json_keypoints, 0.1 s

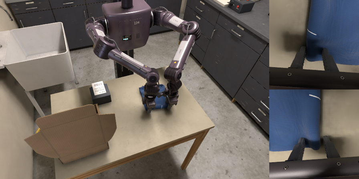R 524 -17 818, -10 1 -100, 99 -12 -10, 42. L 541 115 818, -10 1 -100, -99 12 10, 37. Base. Camera 1152 -325 1759, -64 22 -74, 32 95 0
{"right": {"points": [535.9, -18.7, 937.8, 493.9, -13.4, 821.4, 554.8, -20.9, 815.4]}, "left": {"points": [552.8, 114.2, 937.7, 513.3, 118.9, 821.0, 569.2, 112.0, 815.5]}, "base": [0.0, 0.0, 0.000]}

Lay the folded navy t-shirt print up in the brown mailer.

{"right": {"points": [535.0, -18.5, 936.0, 499.4, -13.9, 819.2, 544.5, -19.4, 814.2]}, "left": {"points": [552.0, 114.2, 935.8, 516.4, 118.4, 819.1, 561.4, 112.9, 814.1]}, "base": [0.1, 0.0, 0.000]}
